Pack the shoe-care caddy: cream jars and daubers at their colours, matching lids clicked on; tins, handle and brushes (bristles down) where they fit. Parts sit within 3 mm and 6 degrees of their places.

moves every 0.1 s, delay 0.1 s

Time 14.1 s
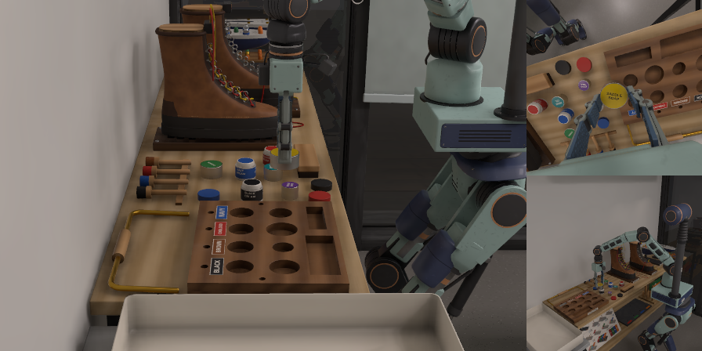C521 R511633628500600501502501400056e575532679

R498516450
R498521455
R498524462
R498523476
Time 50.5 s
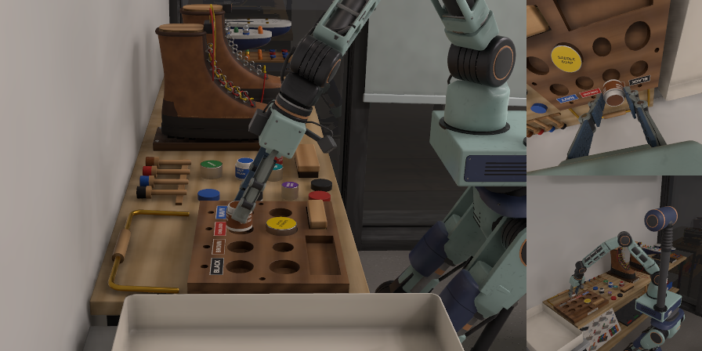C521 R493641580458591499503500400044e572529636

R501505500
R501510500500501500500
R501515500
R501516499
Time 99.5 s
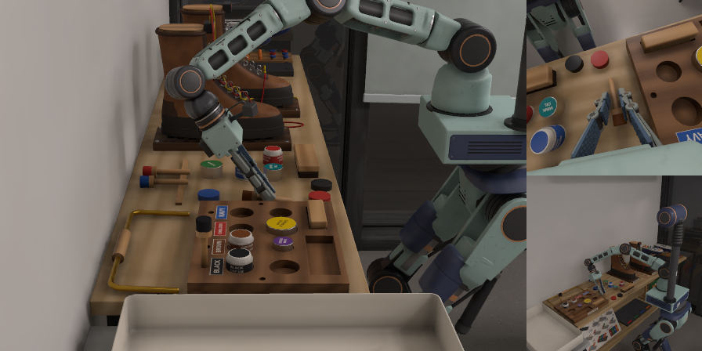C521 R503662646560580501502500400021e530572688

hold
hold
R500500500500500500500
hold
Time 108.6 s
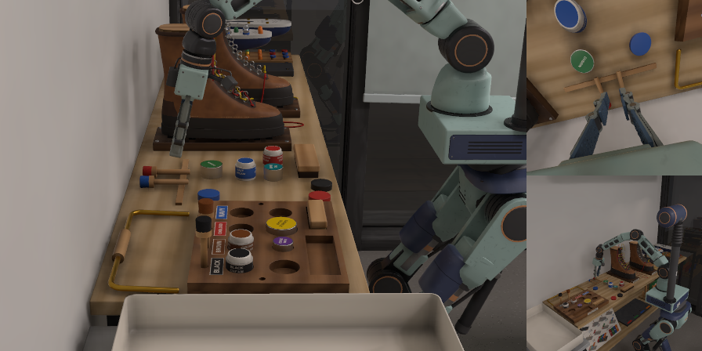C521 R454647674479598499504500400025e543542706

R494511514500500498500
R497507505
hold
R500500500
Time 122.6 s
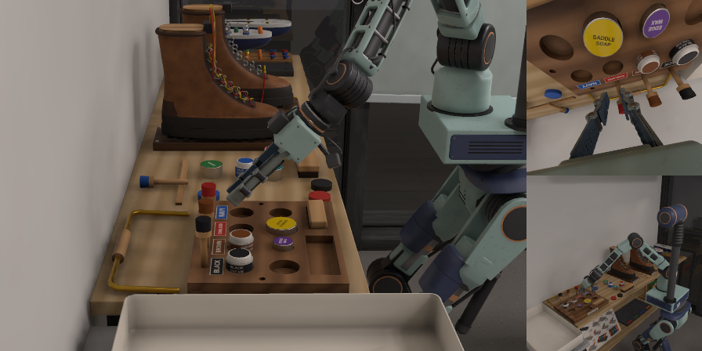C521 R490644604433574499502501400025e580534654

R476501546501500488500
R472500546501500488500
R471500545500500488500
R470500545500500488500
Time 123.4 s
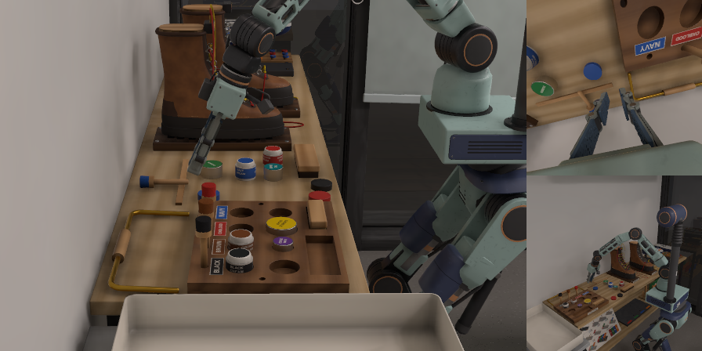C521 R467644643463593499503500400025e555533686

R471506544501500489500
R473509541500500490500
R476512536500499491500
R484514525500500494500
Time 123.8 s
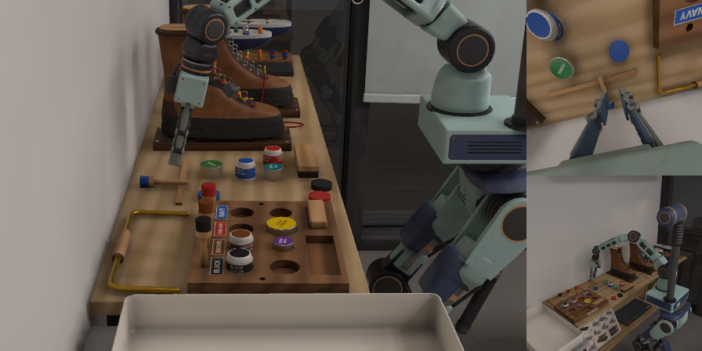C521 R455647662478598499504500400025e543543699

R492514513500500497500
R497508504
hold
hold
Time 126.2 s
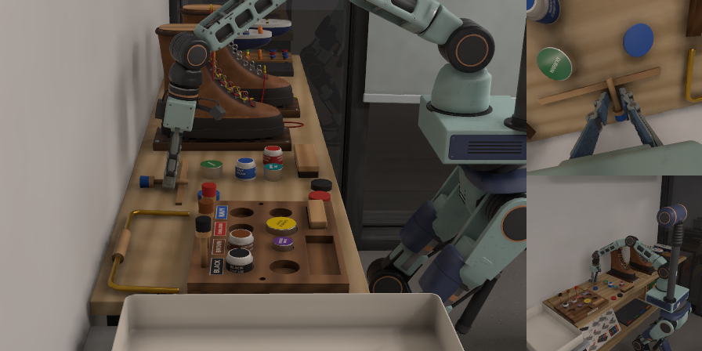C521 R451662667483599499504500400025e535555701

hold
hold
hold
hold
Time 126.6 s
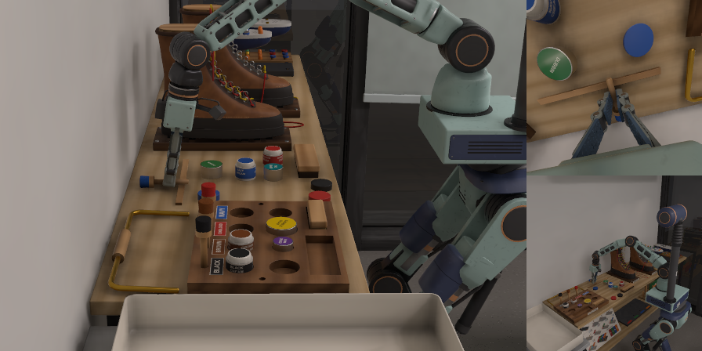C521 R451662667483599499504500400011e535555701

hold
hold
hold
hold
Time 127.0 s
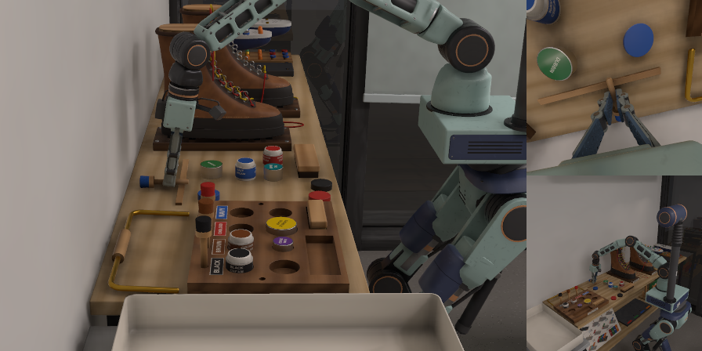C521 R451662667483599499504500400010e535555701

R499493500
R501486499
R510479496500500501500
R521475493
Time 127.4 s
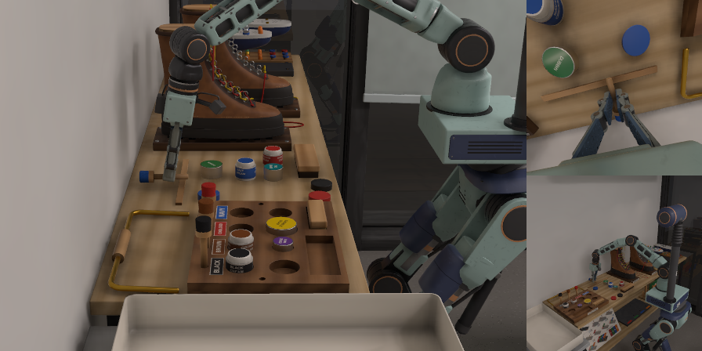C521 R452658666483598499504500400010e536554701

R534479488501500501500
R544488484500501501500e526466497
R548496482500501502500e527469495
R548498482e527473492
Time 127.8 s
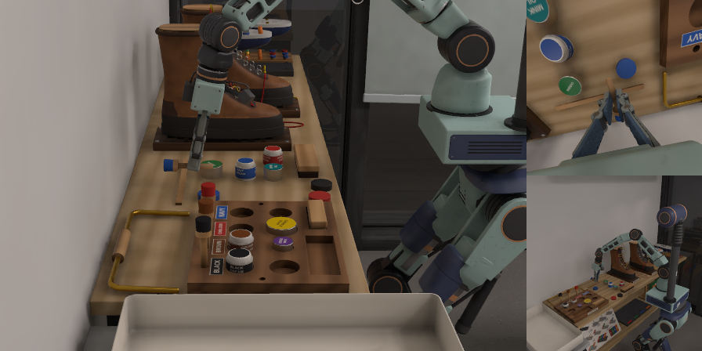C521 R468651661479598499503500400010e546540701

R548500482500500501500e526476489
R547501483500500501500e525479489
R545503484500501502500e524482488
R541506485
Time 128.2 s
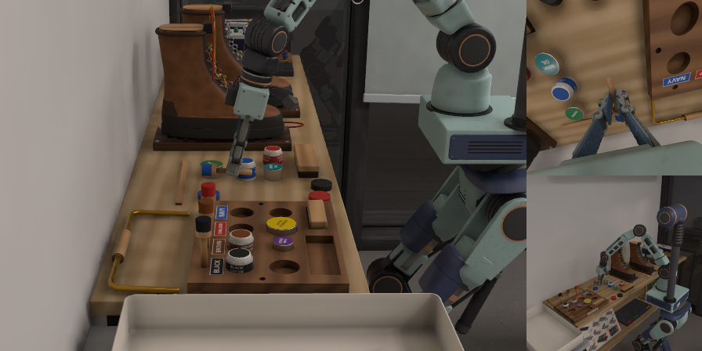C521 R489651653476597499503500400010e558528696

R537509486500500501500
R532512488500500501500
R525517491
R516521493
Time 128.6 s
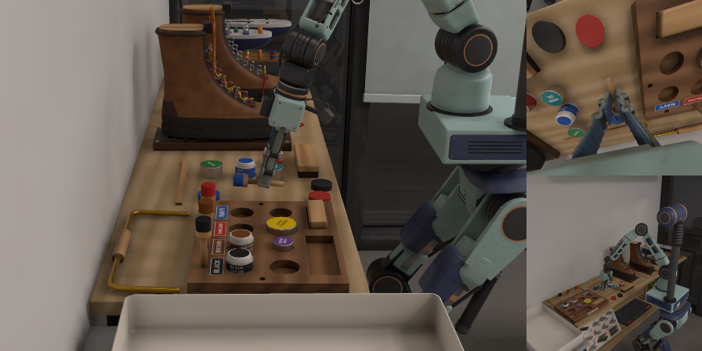C521 R504655647474596500502500400010e566524690

R508520497500500500500
R503515499500500500512
R501507500
hold
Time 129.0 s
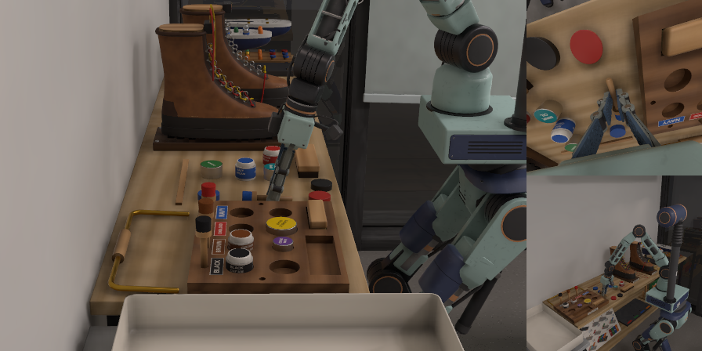C521 R508663646474597500502500400016e565526684

hold
R499500500
R499500500500500499500
R499500500500500496500
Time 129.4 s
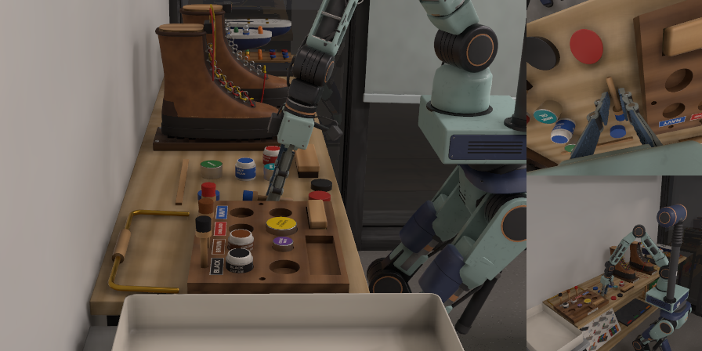C521 R508663646474597500502500400022e564526684

R498499500501500491500
R498499500500500487500
R497500500500500484500
R497500500500500483500
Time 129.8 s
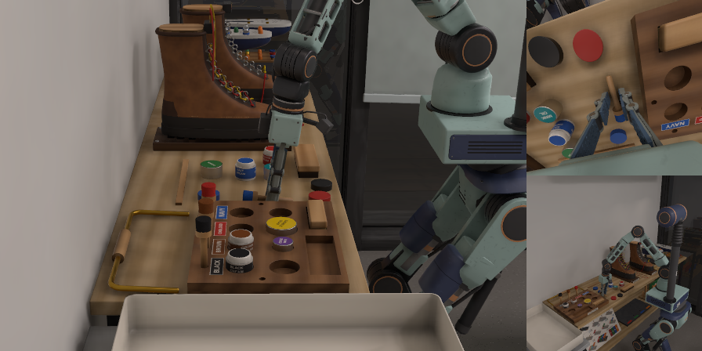C521 R507663646489599500502501400022e558529690

R497500499500500483500
R497499500500500482500
R497499500500500482500
R497499500500500482500
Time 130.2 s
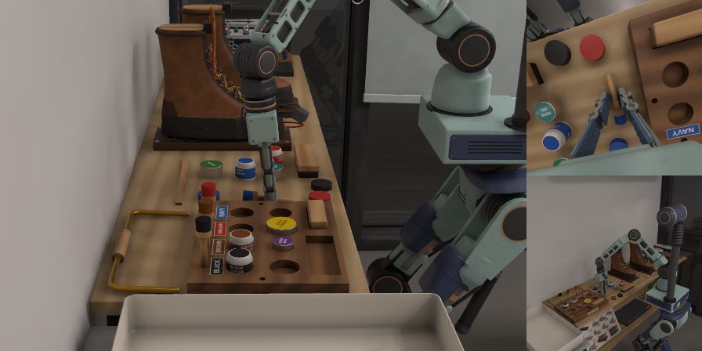C521 R505662646516599501502501400022e546539695

R497500500500500483500
R497500500500500482500
R497500500500500482500
R497501500501500483500
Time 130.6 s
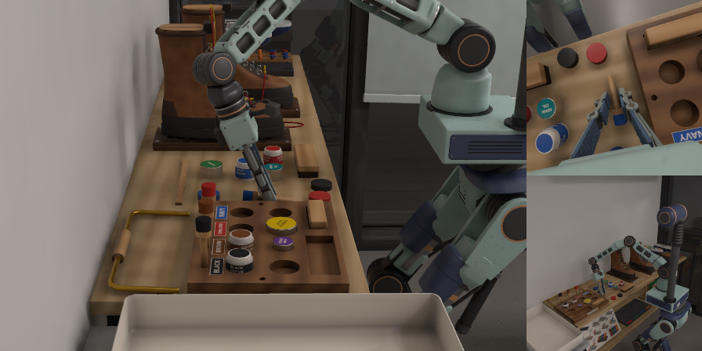C521 R504662646542591501502500400022e536555695

R498501500501500484500
R499501500500500486500
R499501500500500490500
R500501500501500494500
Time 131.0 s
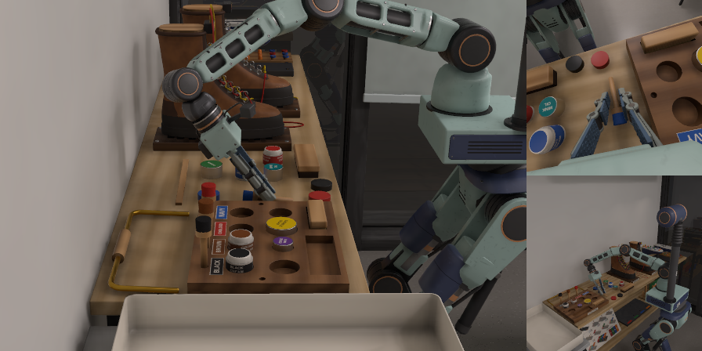C521 R503662646561579501502499400022e529573690

hold
hold
R500500500500500500500
hold
hold
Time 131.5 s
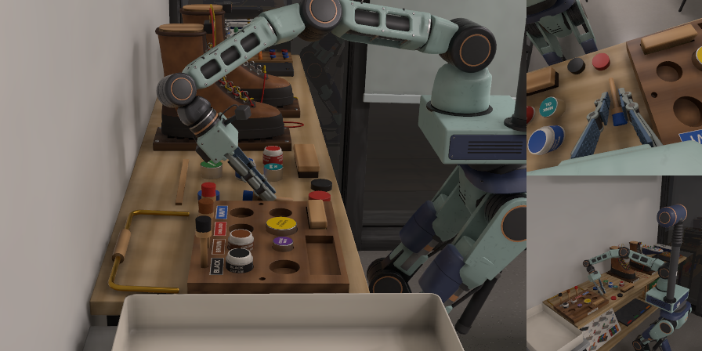C521 R503662646564577501502500400022e528578688

R500501500
R501502500500499500500
R501502500
hold
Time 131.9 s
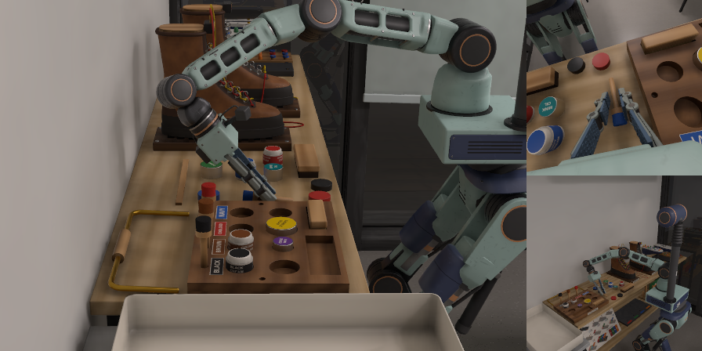C521 R503663646564577502503500400022e528579688

R500500500500500500478
hold
hold
hold
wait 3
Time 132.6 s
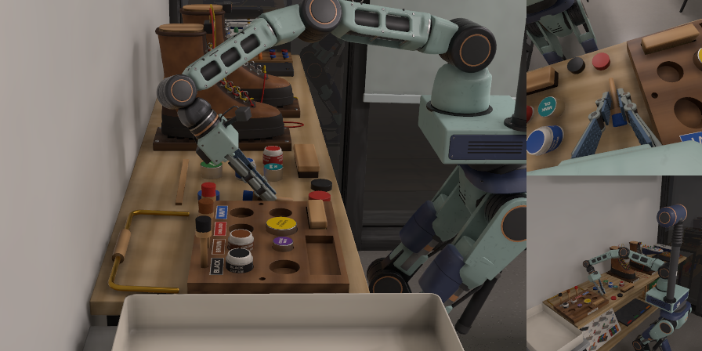C521 R503663646564577502503500400012e528579688

hold
hold
hold
R500499500
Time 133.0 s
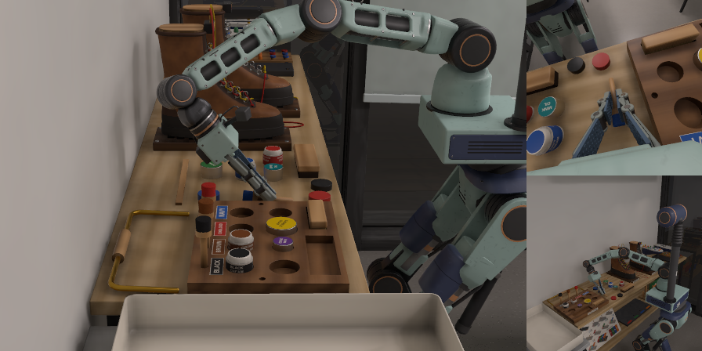C521 R503663646564577502503500400010e528579688

R500494500
R500486500
R499473499500500502500
R497463496500500505500e507472506
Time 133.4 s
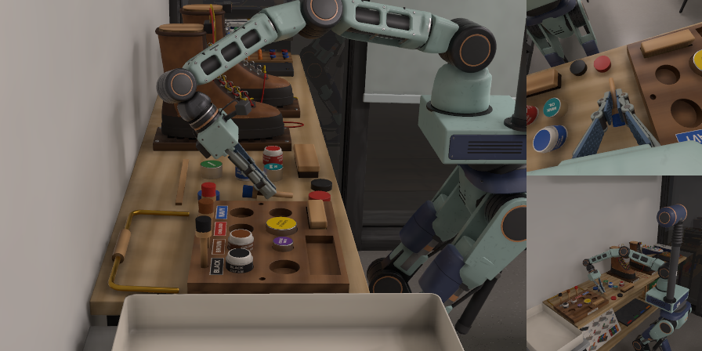C521 R503658646564577502503500400010e529577688

R494462492500500511500
R491468490500500516500
R490476488500500518500
R490484487499500518500
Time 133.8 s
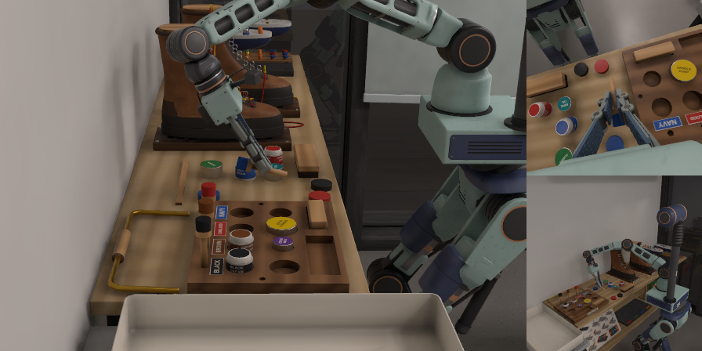C521 R500643642548587502503501400010e534561690

R490490487499500518500
R490492487499501518500
R489495488500501518500
R489496488500500519500
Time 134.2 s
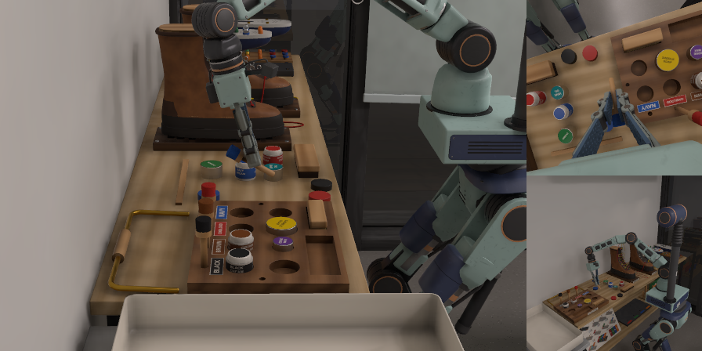C521 R496639637523597501502500400010e542546691

R490498487500500519500
R490498488499500519500
R490499488499500518500
R490499488500500518500
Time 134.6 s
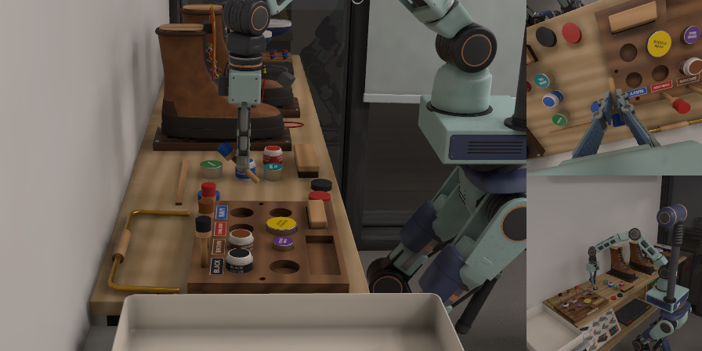C521 R491638631494600500502500400010e552536689

R489500487500500519500
R489501487500500519500
R490501488500500519500e518491485
R490501488500500519500
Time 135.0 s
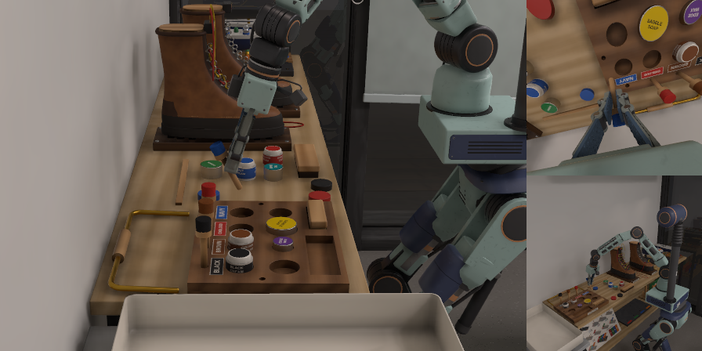C521 R486639626467594500502501400010e560530683

R490502487499500519500
R490504487500500518500
R490505488500500518500
R491507489500500516500
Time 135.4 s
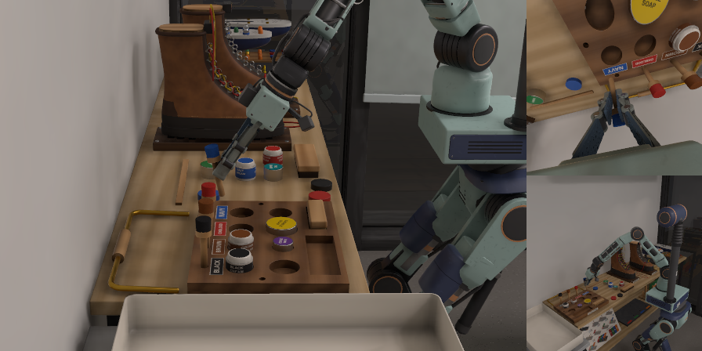C521 R482640620443582499502501400010e568528674

R494509492500500512500
R496511496500501508500
R498510498500500504500
R499506499
